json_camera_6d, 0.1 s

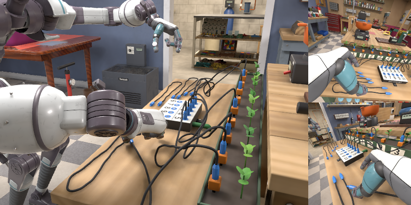R -32 97 793, -17 49 86, 95 -15 27, 50, tips 21 10 153, 21 107 155, 9 54 92. L 59 -240 1203, -6 95 -32, -100 -3 9, 50, tips 21 -9 153, 21 -106 154, 8 -54 93. Base. Camera 409, 0 -93 -37
{"right": {"position": [-0.032, 0.097, 0.793], "rotation": [-0.256, -0.860, 0.441, 0.952, -0.146, 0.267], "gripper": 0.050, "thumb": [0.021, 0.010, 0.153], "index": [0.021, 0.107, 0.155], "middle": [0.009, 0.054, 0.092]}, "left": {"position": [0.059, -0.240, 1.203], "rotation": [-0.074, -0.325, -0.943, -0.996, -0.031, 0.089], "gripper": 0.050, "thumb": [0.021, -0.009, 0.153], "index": [0.021, -0.106, 0.154], "middle": [0.008, -0.054, 0.093]}, "base": [0.000, 0.000, 0.000]}

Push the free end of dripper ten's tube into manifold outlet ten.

{"right": {"position": [-0.032, 0.106, 0.796], "rotation": [-0.256, -0.861, 0.440, 0.952, -0.147, 0.268], "gripper": 0.051, "thumb": [0.021, 0.010, 0.153], "index": [0.021, 0.107, 0.155], "middle": [0.009, 0.055, 0.092]}, "left": {"position": [0.059, -0.240, 1.203], "rotation": [-0.074, -0.325, -0.943, -0.996, -0.031, 0.089], "gripper": 0.050, "thumb": [0.022, -0.010, 0.153], "index": [0.021, -0.106, 0.154], "middle": [0.008, -0.054, 0.093]}, "base": [0.000, 0.000, 0.000]}
